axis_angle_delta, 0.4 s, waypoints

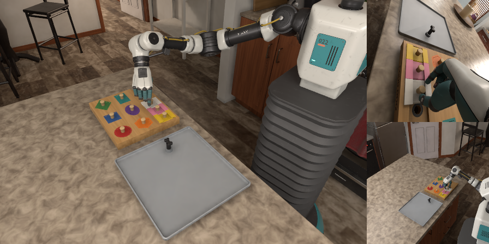R 453 -490 51, 0 0 -100, 61 79 0, 14, tips 15 26 124, 15 67 125, 7 43 74, -10 41 65, -22 39 60. Base. Camera 961 235 662, -53 -55 -64, -71 70 -1

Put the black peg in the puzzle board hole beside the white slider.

position: -0.1 -0.1 0.9; rotation: 0.78 -0.25 0.58 0.9; gripper: 1.8; thumb: 0.0 -0.3 0.0; index: 0.0 0.2 0.0; middle: 0.0 0.0 0.0; ring: 0.0 0.0 0.0; little: 0.1 0.1 -0.1
base: 0.0 0.0 0.0
